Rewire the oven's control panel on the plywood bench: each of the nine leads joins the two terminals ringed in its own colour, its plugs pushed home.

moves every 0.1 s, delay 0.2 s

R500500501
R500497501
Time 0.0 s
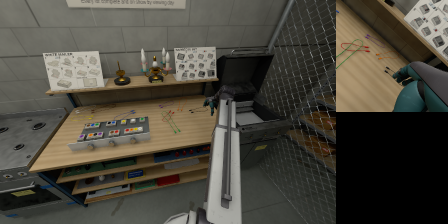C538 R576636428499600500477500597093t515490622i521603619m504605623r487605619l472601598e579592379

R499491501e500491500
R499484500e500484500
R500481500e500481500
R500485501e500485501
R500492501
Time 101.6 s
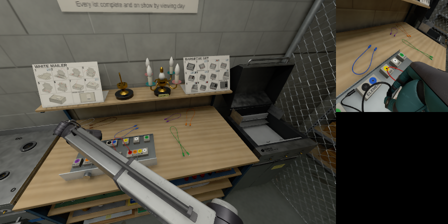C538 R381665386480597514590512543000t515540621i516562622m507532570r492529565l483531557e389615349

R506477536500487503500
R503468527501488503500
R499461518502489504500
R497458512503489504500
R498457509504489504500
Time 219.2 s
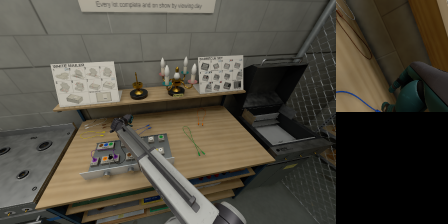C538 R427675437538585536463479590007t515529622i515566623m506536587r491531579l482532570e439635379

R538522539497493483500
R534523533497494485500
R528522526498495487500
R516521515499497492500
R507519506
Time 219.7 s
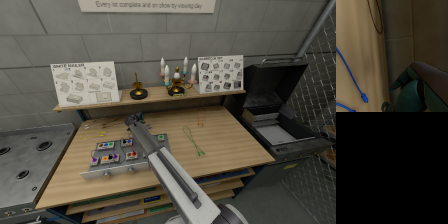C538 R447687457558572538448497585007t515529622i515566623m506536587r491531579l482532570e449646396

R502512501
hold
hold
hold
hold
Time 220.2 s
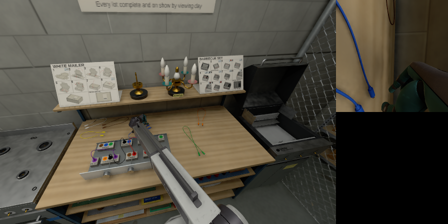C538 R449696459561569538447500585007t515529622i515566623m506536587r491531579l482532570e449653397

R500507500
R500514499499499501500
R500517499
R500516499
R500514500
R500511500
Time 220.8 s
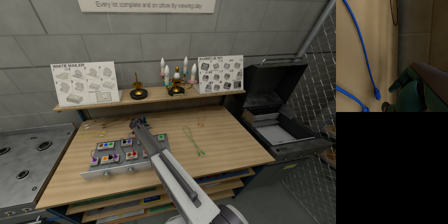C538 R450698459560570538446500584007t515529622i515566623m506536587r491531579l482532570e450655398

R501508500
R501506500
R501505500
R501504501
hold
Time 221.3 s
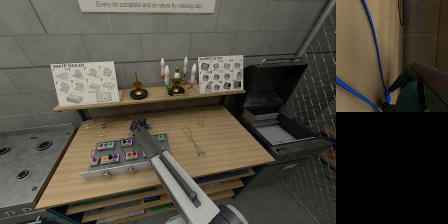C538 R449704459560570538446500584007t515529622i515566623m506536587r491531579l482532570e450660397

Rt502500500
hold
Rt503501500
Rt503503500i500498500
Rt502506500i500495499
hold
R501501501t502506500
Rt502506499i500501500
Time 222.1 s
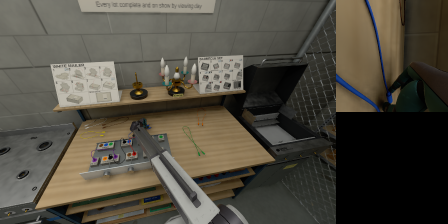C538 R449704459560570538446500584004t513531622i516563622m506536587r491531579l482532570e449660398

Rt502506499
Rt502506500i500502501
Ri500503501
Rt502505500i500502500
Rt502506500i500498500
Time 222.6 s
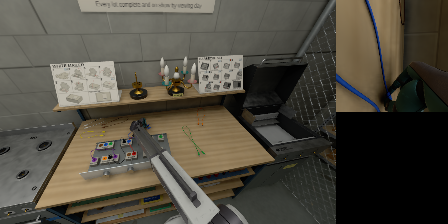C538 R449706458560570538446500584000t513537622i516563622m506536587r491531579l482532570e449661397

Rt502507499i500498500
Ri499500500
Rt502503498i499502500
Rt503508497i501497500m500499498r500500499
Rt503513495i501491498m501498496r500499496l501500497
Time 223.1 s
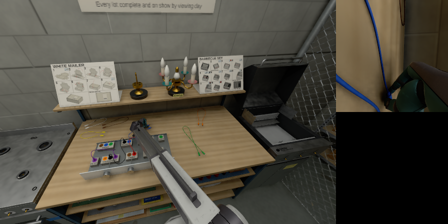C538 R449704459560570538446500584000t513538623i515564623m506537588r491531579l482532570e449660398

Rt504516494i502488497l501499496
Rm500498496r500499496l502499496
R501500501m500498496r500499496l501499496
R501498501m500498496r500499496l501499496
R501496500i501491498m500498496r500499496l501499496
